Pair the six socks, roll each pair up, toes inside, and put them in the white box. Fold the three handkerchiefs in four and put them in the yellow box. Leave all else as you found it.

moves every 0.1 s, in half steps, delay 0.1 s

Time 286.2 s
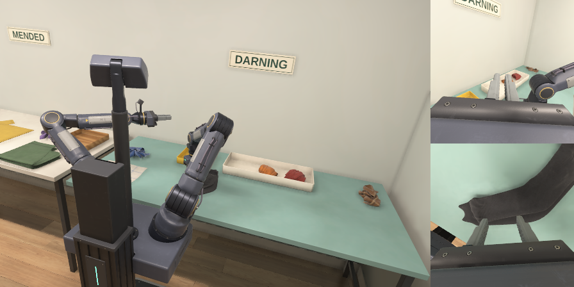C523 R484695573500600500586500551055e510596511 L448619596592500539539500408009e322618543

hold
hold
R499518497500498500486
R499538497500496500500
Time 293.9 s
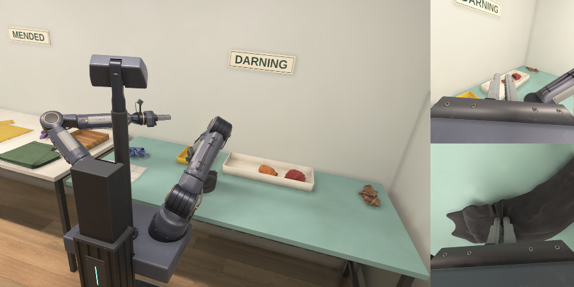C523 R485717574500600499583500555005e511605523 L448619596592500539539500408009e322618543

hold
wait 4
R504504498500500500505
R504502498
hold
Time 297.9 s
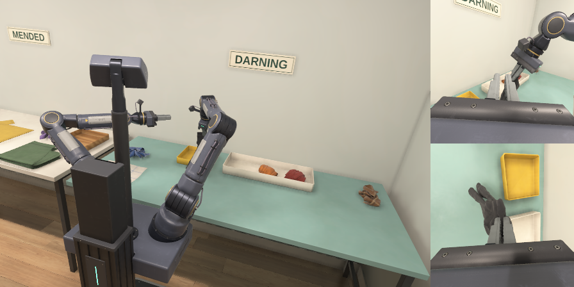C523 R495641603497590543528459587004e512593501 L448619596592500539539500408009e322618543

R480436513515480495500
R478434515517480497500
R477436514517480497500
R476438515514480497500
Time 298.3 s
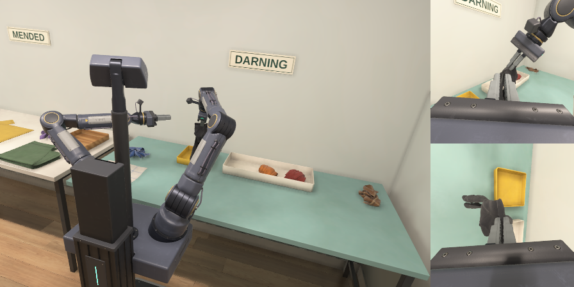C523 R491628606493585552515449585004e512592500 L448619596592500539539500408009e322618543

R473438516514480497500
R472440517514480497500
R470440516515480495500
R470442516515480495500
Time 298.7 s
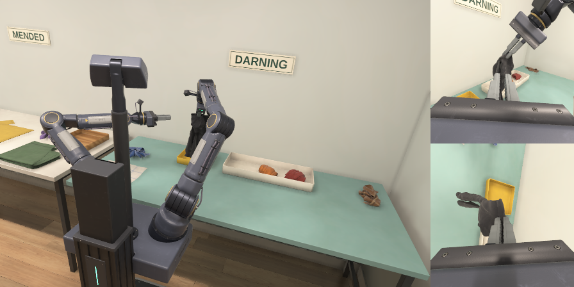C523 R485616610487580559501441581004e510593502 L448619596592500539539500408009e322618543

R470440516514482497500
R469442518512482496500
R469442518512482496500
R467444517514482497500
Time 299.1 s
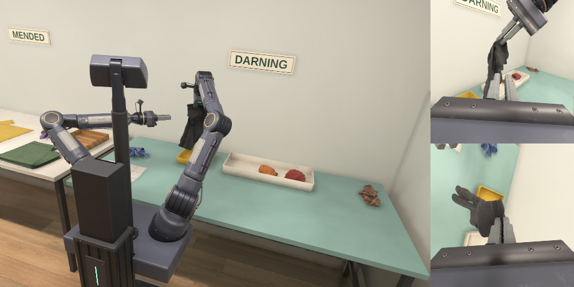C523 R479604614481575563489434574004e508593507 L448619596592500539539500408009e322618543

R466440516514482497500
R466442516514484497500
R465444518514484497500
R467446517512484496500
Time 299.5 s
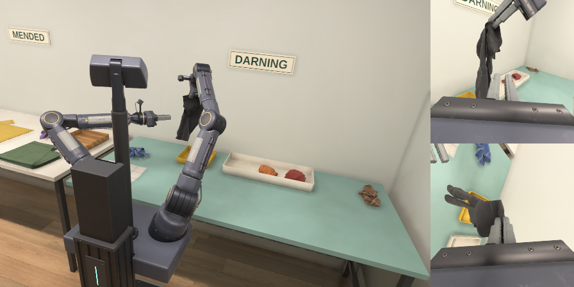C523 R471592618474569567478428566004e503595514 L448619596592500539539500408009e322618543

R480468508507490497500
R492486502
R502496497502500501500
hold
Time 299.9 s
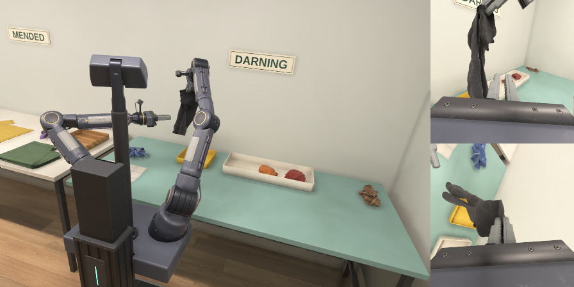C523 R468586620471567569473426561004e497596520 L448619596592500539539500408009e322618543

hold
hold
hold
hold
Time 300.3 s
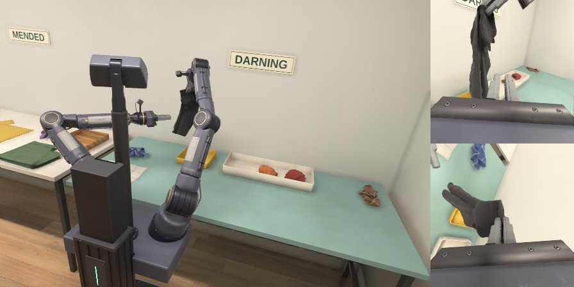C523 R468586620471567569474425561004e497596520 L448619596592500539539500408009e322618543

R501496496
hold
hold
hold
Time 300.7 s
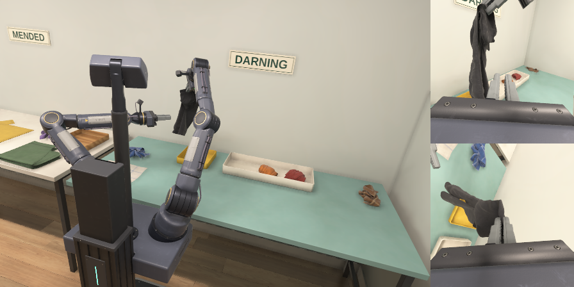C523 R468586620471567569474425561004e497596520 L448619596592500539539500408009e322618543

hold
hold
hold
hold
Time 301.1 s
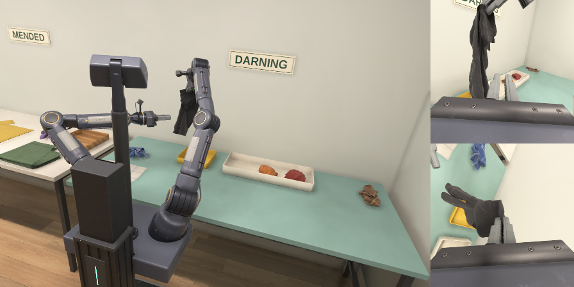C523 R468586620471567569474425561004e497596520 L448619596592500539539500408009e322618543

hold
hold
hold
hold
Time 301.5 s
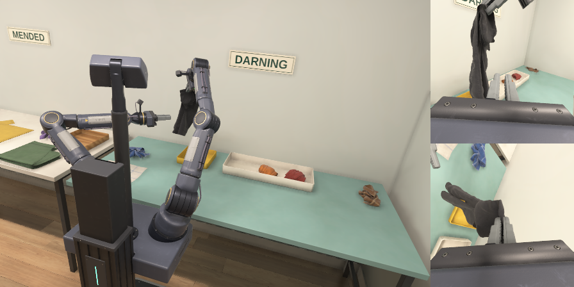C523 R468586620471567569474425561004e497596520 L448619596592500539539500408009e322618543

hold
hold
hold
hold
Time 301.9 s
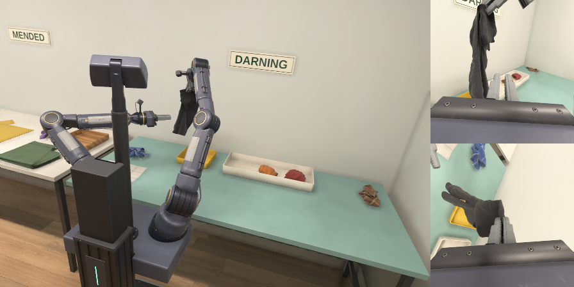C523 R468586620471567569474425561004e497596520 L448619596592500539539500408009e322618543

hold
hold
hold
hold
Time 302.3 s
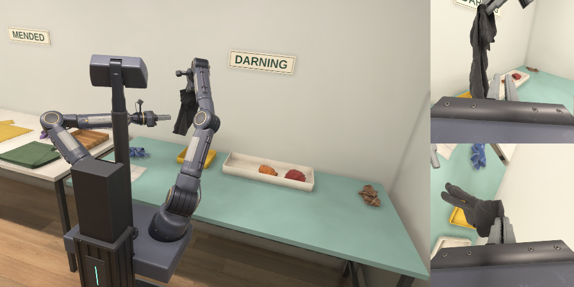C523 R468586620471567569474425561004e497596520 L448619596592500539539500408009e322618543

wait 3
R489498495 L499498497500500500540
R476496494 L499498497500500500540
R467496493 L499498497500500500540
R466496490 L502498497500500500540
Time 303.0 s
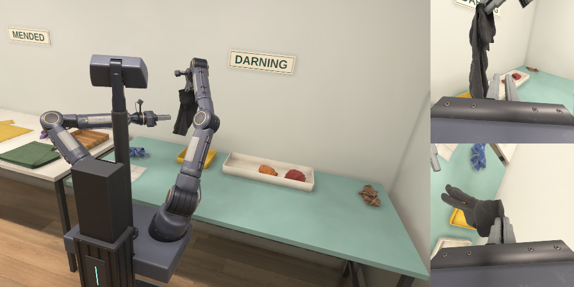C523 R465586619471567569474425561004e496596520 L448619596592500539539500408017e322618542

R469496489 L502500497500500500528
R469496489
R467498488500498500500
R468498486
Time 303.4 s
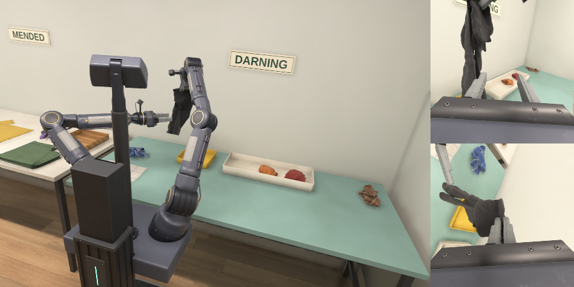C523 R458585618471567569474425561004e493595519 L448619596592500539539500408060e322618543

R470496483
R470498483e497498498
R472498481e499498497
R472500481
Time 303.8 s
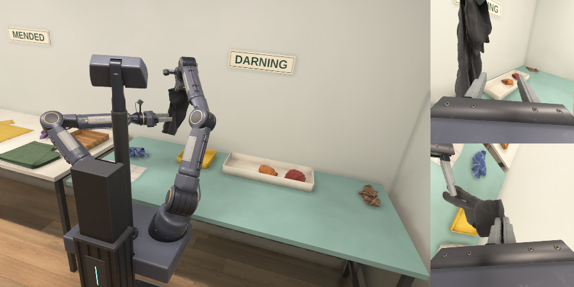C523 R452585615471567568473426561004e492594518 L448619596592500539539500408060e322618543

R473498480
R471498479
R474498478
R477498477
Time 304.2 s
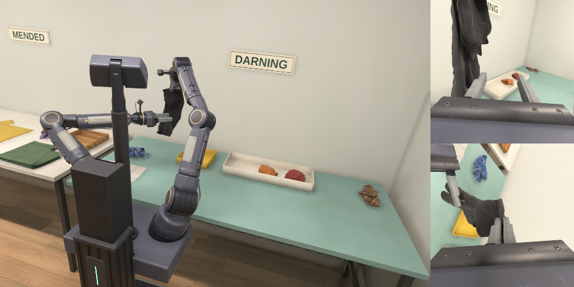C523 R446585612471567568473426561004e492593516 L448619596592500539539500408060e322618543

R479498474 L501498498
R484498470
R493500467
R505502467
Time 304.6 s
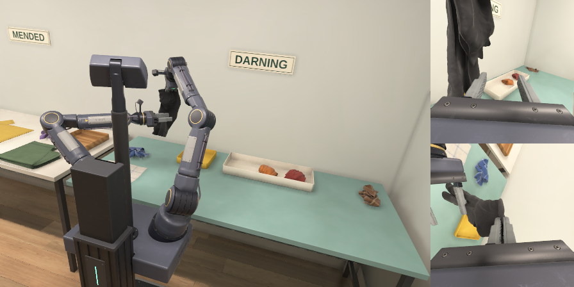C523 R441585607471567568473425561004e492591512 L448619596592500539539500408060e322619543

R513502465
R516502468
R514506471
R513512477
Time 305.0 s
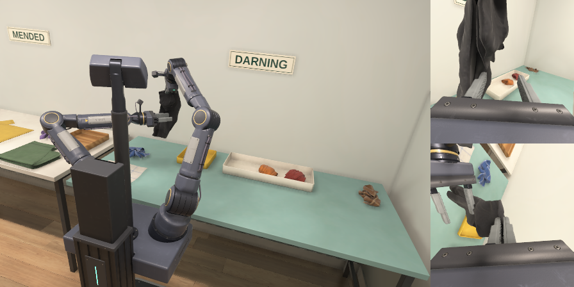C523 R442586601471567569473425561004e497589506 L448619596592500539539500408060e322619543

R509522487
R503528495
R498532499
R499532502
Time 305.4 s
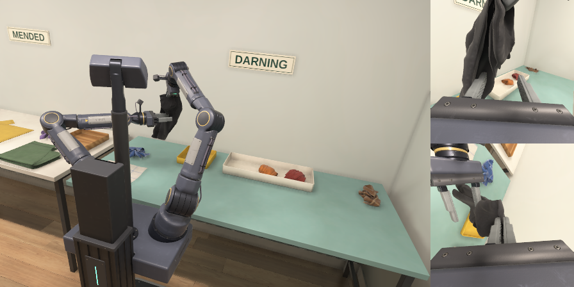C523 R444590598470567568473425561004e500589501 L448619596592500539539500408060e322619543

R500532500
R500532500
R501530498
R501530498
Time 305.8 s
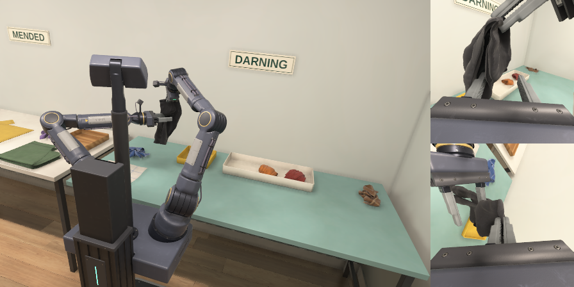C523 R444597599471567568473425561004e502588499 L448619596592500539539500408060e322619543

R501518498
hold
hold
hold
